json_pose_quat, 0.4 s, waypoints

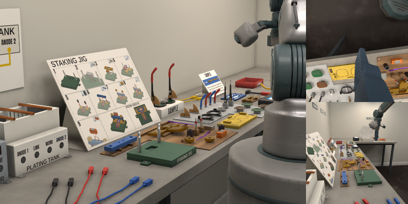R 459 -406 184, 0 0 -100, 0 100 0, 90. Base. Camera -689 866 454, 81 -55 -21, -56 -83 -1
{"arm": {"position": [0.459, -0.406, 0.184], "rotation": [0.001, 0.000, -1.000, -0.001], "gripper": 0.090}, "base": [0.000, 0.000, 0.000]}

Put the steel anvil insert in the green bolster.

{"arm": {"position": [0.459, -0.406, 0.166], "rotation": [0.001, 0.000, -1.000, 0.000]}}
